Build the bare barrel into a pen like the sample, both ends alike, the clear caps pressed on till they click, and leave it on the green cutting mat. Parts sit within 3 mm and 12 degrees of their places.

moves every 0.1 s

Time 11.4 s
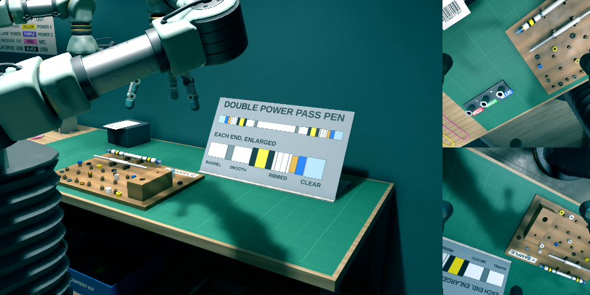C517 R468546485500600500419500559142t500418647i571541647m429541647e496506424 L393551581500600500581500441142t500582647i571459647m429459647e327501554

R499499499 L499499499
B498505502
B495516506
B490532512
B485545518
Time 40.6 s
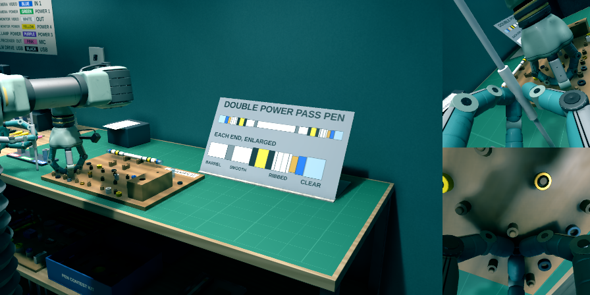C517 R387612542500600500444500417007t500489631i510506631m490506631e435540492 L356587558600501503503499400005t500515647i506494643m495494643e233559545

R501497499t500509494i488493491m512493491
R501493499t500508494
R500486499t500507495i489493492m511494492
R500479499500501500500i490494492m510494492
R499472499500507500500i490494493m510495493
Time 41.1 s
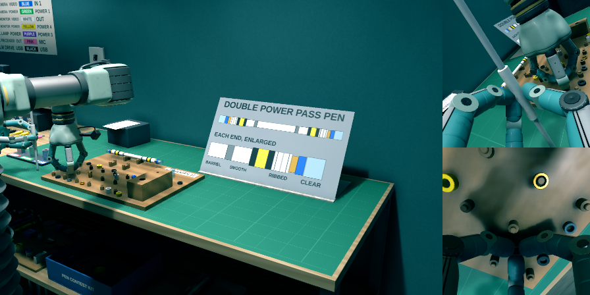C517 R387609542500600500443500418007t500489631i510506631m490506631e436538492 L356587558600501503503499400005t500515647i506494643m495494643e233559545

R498467499500513500500t500506496i491494493m509495493
R496464500500519500500
R494462502500522500500m509495494 Li484510489m513512490
R491463503500524500500i491495494m508495494
R490463504500525500500
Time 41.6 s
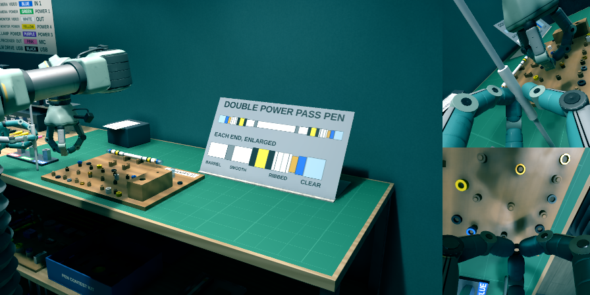C517 R385595543500600500425501434007t500489631i510506631m490506631e435530493 L356587558600501503503499400006t500515647i506494643m495494643e233559545

R489464504500525500500 Li485511489
R490464504500525501500
R490464504500525501500t500505496i492495494m508496494
R490464504500525501500
R490464504500525500500i493495494
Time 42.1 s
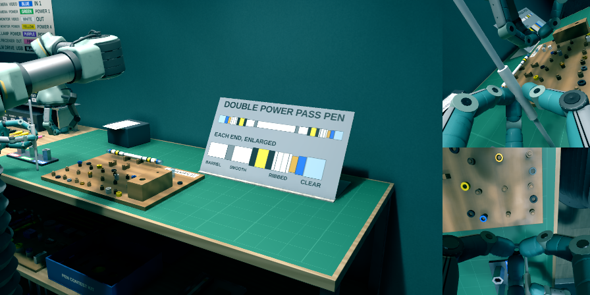C517 R381581545500600500406500465007t500489631i510506632m490505631e431522495 L356587558600501503503499400006t500515647i506494643m495494643e233559545

R490464504500524500500m508496495
R490464504500524500500
R489464504500524500500
R488465505500525500500
R485467506500525500500
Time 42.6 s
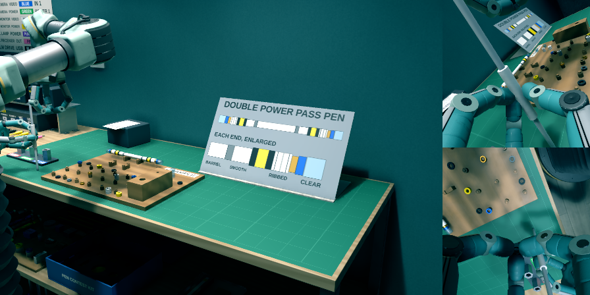C517 R376566547500600500400500500007t500489631i510506632m490505631e425514496 L356587558600501503503499400006t500515647i506494643m495494643e233559545

R482469509501525500500
R478473510500525500500
R475479512500525500500
R472485513500524500500
R471491514501524500500
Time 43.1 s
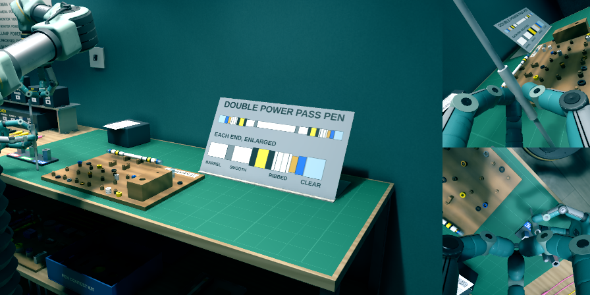C517 R367556552500600500406500535007t500489631i510506632m490505631e414508500 L356587558600501503503499400006t500515647i506494643m495494643e233559545

R472495514501524500500
R476499511501523500500
R482500508501521500500
R489501504501514501500
R495500502
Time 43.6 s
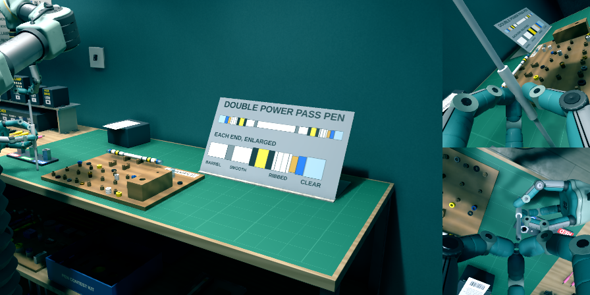C517 R357555557500600500422500562007t500489631i510506632m490505631e403508504 L356587558600501503503499400006t500515647i506494643m495494643e233559546

hold
R500499499500501500500
hold
hold
hold
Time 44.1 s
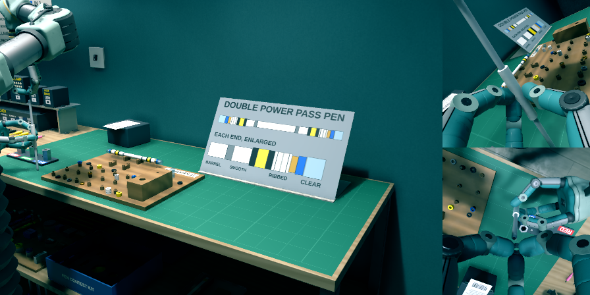C517 R357556557500600501423500564007t500489631i510506632m490505631e403509504 L356587558600501503503499400006t500515647i506494643m495494643e233559546

R502503497
R503508496
R503510497
R502509498
R501507498
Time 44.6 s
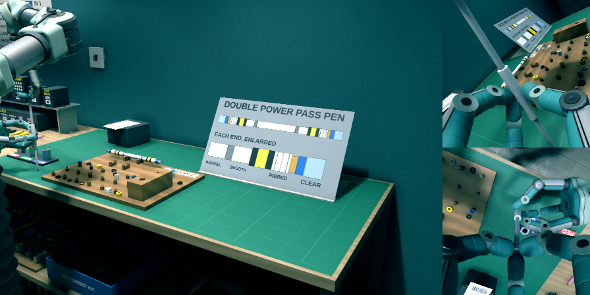C517 R358559556500600501423500564007t500489631i510506632m490505631e404511504 L356587558600501503503499400006t500515647i506494643m495494643e233559546

R500507498
R500510498
R500515499
R500522499
R500528499e502524505
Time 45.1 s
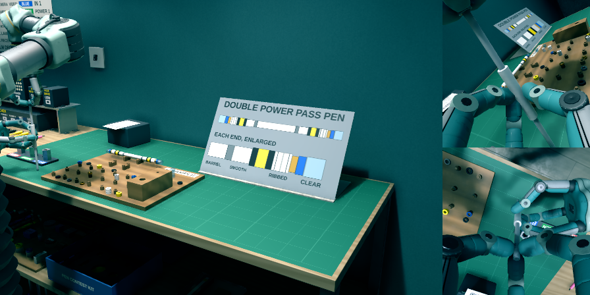C517 R357565556500600500423500564007t500489631i510506632m490505631e405515505 L356587558600501503503499400006t500515647i506494643m495494643e233559546

R500531499e503528505
R500531499
R500527499
R500521499
R500513498
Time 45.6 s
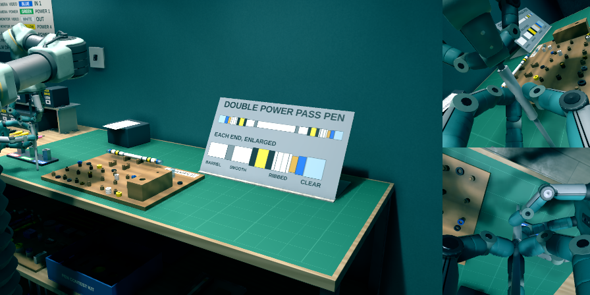C517 R357577557500600500423500564007t500489631i510506632m490505631e407524506 L356587558600501503503499400006t500515647i506494643m495494643e233559546

R500506499
Ri492494494m507495495
hold
hold
Rt500503498i496497497m504498497
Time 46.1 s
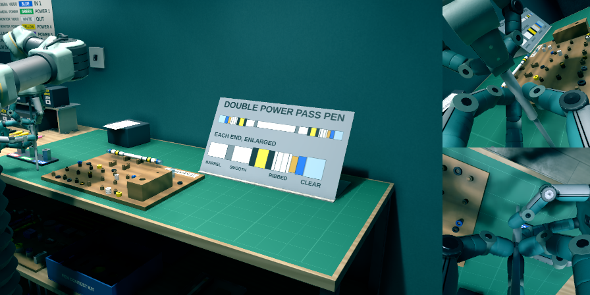C517 R357578557500600501423500564007t500488632i510506632m490505631e407525507 L356587558600501503503499400006t500515647i506494643m495494643e233559546

R500497499t500501500i500501500m500501500
R500496499t500499500i501501500m499501500
R500494498t500497500i503502500m497502500
R501485498t500495500i504502500m496502500
R501473498m496502500
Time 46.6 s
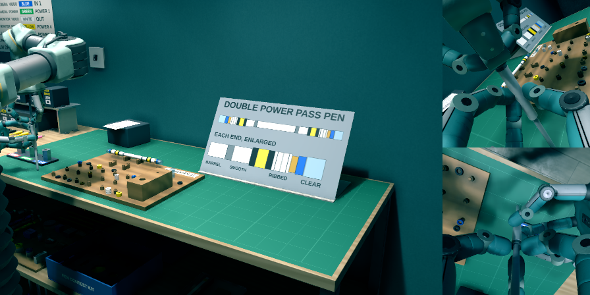C517 R357575557500600501423500564013t500485632i513507632m488507631e407524506 L356587558600501503503499400006t500515647i506494643m495494643e233559546

R502454498t500497501i502501501m497502501
R502440497i501501501
R507433496 Lm513513490
R515436494
R535454490500499500500
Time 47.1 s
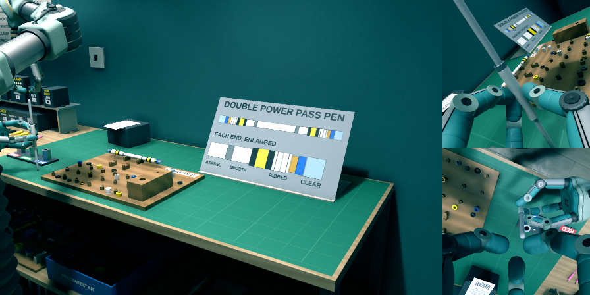C517 R360552556500600501423500564017t500483633i514508632m486509632e405508503 L356587558600501503503499400005t500515647i506494643m495494643e233559546

R554476487
R567499485
R570514485
R568524485
R565530486499499500500
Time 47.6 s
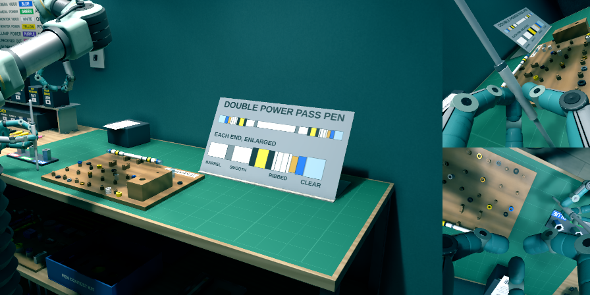C517 R387553551500600501423499563017t500483633i514509632m486509632e424507494 L356587558600501503503499400005t500515647i506494643m495494643e233559546

R564533486
R564534486
R564535486
R564535485
R564535486500499500500
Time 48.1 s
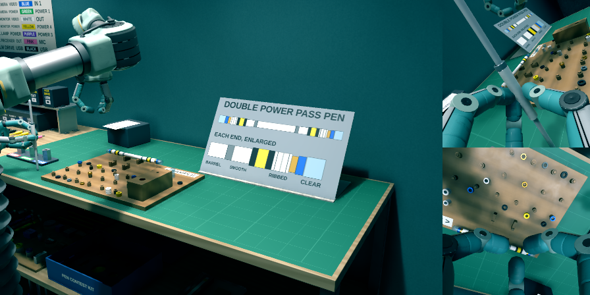C517 R413568546500600500422500562017t500483633i514509632m486509632e442516484 L356587558600501503503499400005t500515647i506494643m495494643e233559545

R564535486e530527474
R564534486
R563535486
R561538486
R558542487500499499500 Lm513514489
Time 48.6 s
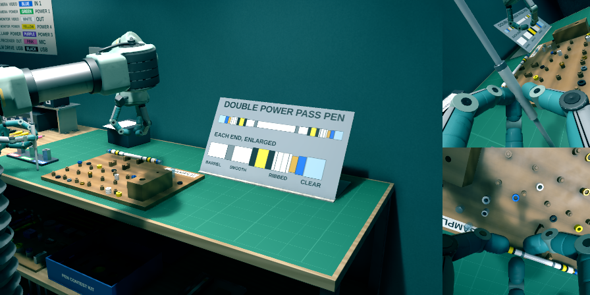C517 R439583541499600500421499562017t500483633i514509632m486509632e454526472 L356587558600501503503499400005t500515647i506494643m495494643e233559545

R549549489
R539553491
R524550494
R513541496
R505524498
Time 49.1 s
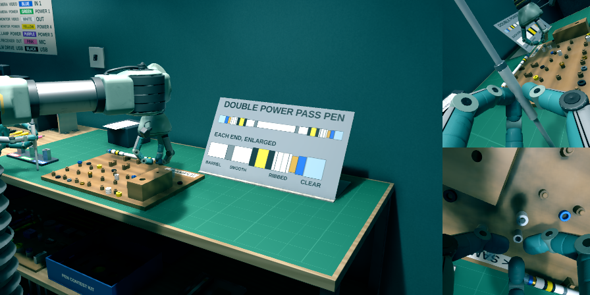C517 R452603538500600500421500561017t500483633i515509632m486509632e458538468 L356587558600501503503499400005t500515647i506494643m495494643e233559545

R501511499
hold
hold
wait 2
R499499501 L500502499
R498499503
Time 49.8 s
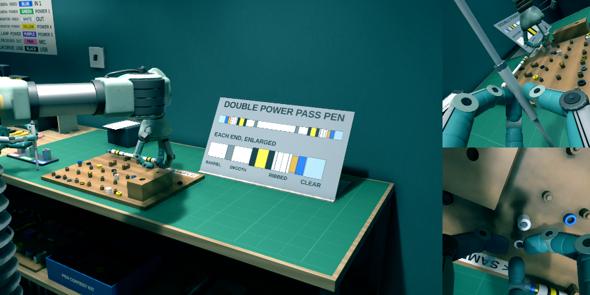C517 R452605538500600500421500561017t500483633i515509632m486509632e458540468 L356587558600501503503499400005t500515647i506494643m495494643e233559545

R497499503
R498499502
R499503501
R500507500
R500511499
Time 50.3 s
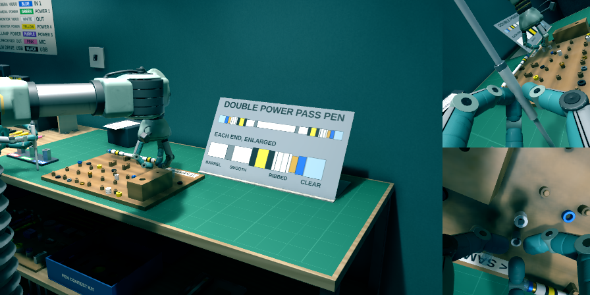C517 R451606539500600500421500561017t500483633i515509632m486509632e457541469 L356587558600501503503499400005t500515647i506494643m495494643e233559545

R500511499
R500510499
R500508499
R500505499
hold
